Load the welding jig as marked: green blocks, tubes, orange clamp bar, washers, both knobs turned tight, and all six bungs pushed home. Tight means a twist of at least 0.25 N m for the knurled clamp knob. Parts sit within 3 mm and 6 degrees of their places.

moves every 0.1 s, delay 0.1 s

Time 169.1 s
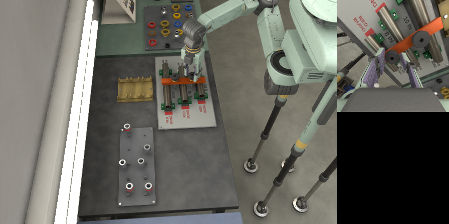C553 R521765504502600499408502539044e597708553

R500500500499446500500
R500500500499446500500e493525507
R500500500499446500500
R500500499500446500500e496506501
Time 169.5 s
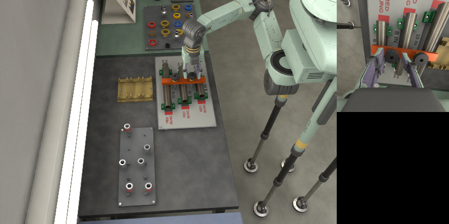C553 R521765504502600499407501464044e594717555

R500500500500446500500
R501500500500445500500e500497499
R500501500499446500500e501499500
R500500500499445500500e500500500
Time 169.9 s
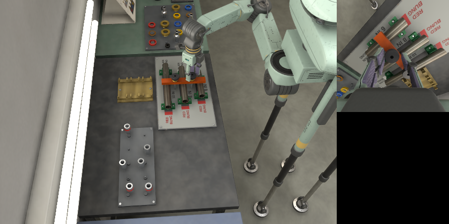C553 R521765504502600500449501414044e593718555

R500500500499445500500e501499500
R500500500499445500500
R500500500499446500500e501497499
R500500500499445500500e500501500
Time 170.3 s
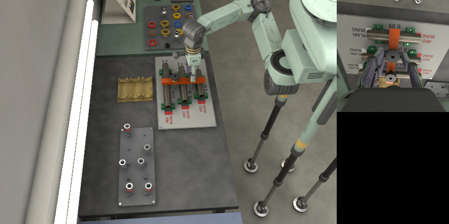C553 R521765504502600500533500406044e593718555

R500500500500446500500e501498500
R500500500499445500500e500500500
R500500500499445500500e500500500
R500500500499446500500e502498500
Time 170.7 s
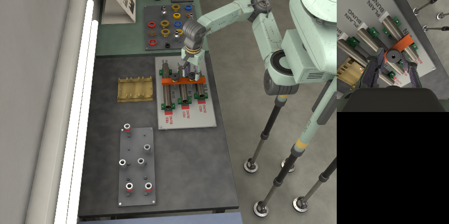C553 R521765504501600500585499447044e593717555

R500500500500445500500
R500500500500446500500e501497499
R500500500499446500500e501500500
R500500500499446500500e502498500
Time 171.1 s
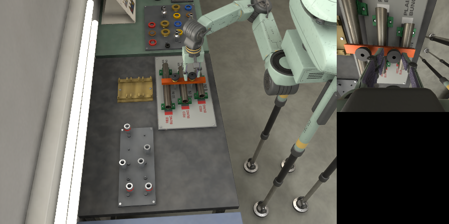C553 R521765504501600501598499521044e593718555

R500500500499445500500e500501500
R500500500500445500500e499502500
R500500500500446500500e501498500
R500500500499445500500
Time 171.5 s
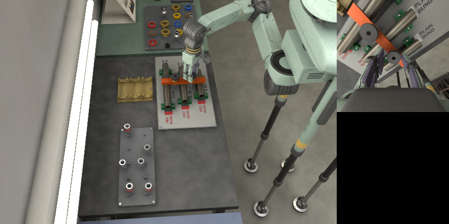C553 R521765504501600500547500588044e594718555

R500500500499445500500
R500500500499447500500e495518503
R499500500500455500500
R500500500500468500460
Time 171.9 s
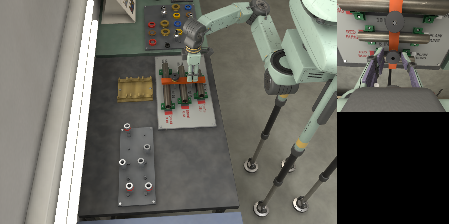C553 R521765504501600499482501598044e593722556

R500500500500494500460
R500500500501519500460
R500500500501540500463
R500500500501552500500
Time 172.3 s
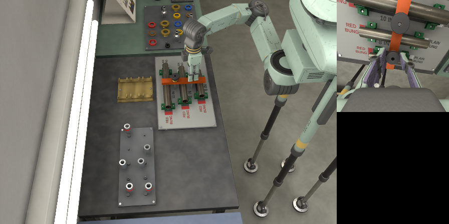C553 R521765504501600500493500600034e592722556

R500500500500557500500
R500500499501560500500e508474495
R500500498501558500500
R500500498501559500500
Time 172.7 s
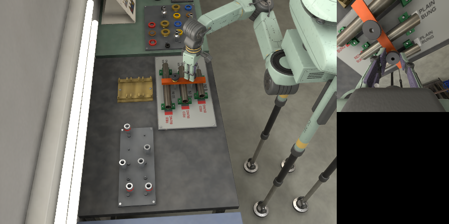C553 R521765505501600500559499581034e595715555

R500500497501559500500
R499500497501559500500e501489497
R499500497501559500500e498495498
R498500497500559500500e497501500
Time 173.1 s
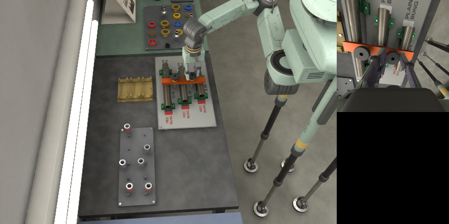C553 R522765505501600501600499501034e597707553

R498500496500559501500e498497498
R497500496500558501500e497501500
R496500496500558501500e497498499
R496500497500558501500e497501500
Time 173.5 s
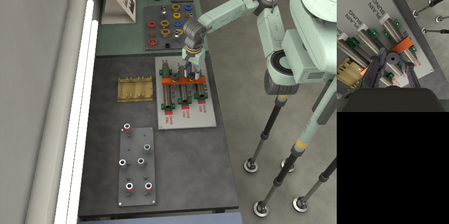C553 R523765505503600501568499427034e597707553

R495500497501559501500e499498500
R495500498501560502500e498502500
R495500498501558502500e500498499
R495500499501558502500e500501500
